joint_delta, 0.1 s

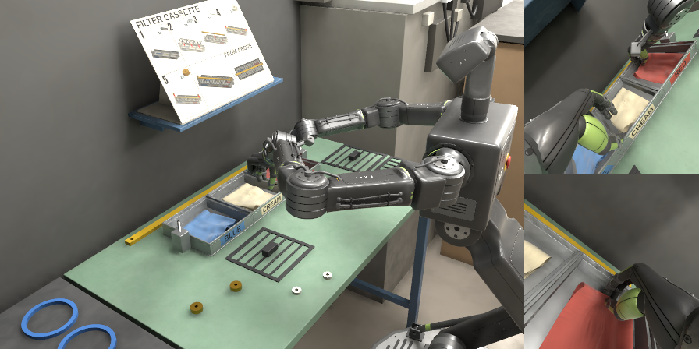R joints 74 21 -82 67 31 -58 66, 700 -119 27, 22 -2 -98, 97 -10 22, 0, tips 14 43 122, 24 57 125, 6 57 124, -11 43 56, -22 42 51. L joints 97 47 -97 102 70 -47 34, 564 137 131, 12 -7 -99, -86 49 -14, 36, tips 14 -21 125, 24 -72 125, 7 -72 126, -10 -40 66, -22 -39 60. Torso joints 366. Base. Camera -173 1318 915, 47 -74 -48, -86 -51 -5

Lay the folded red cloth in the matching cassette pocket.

R488505495516445509538500t504522490i498488495m499489494r500500500l500500500 Lt500500500i500500500m500500500r500500499l500500499
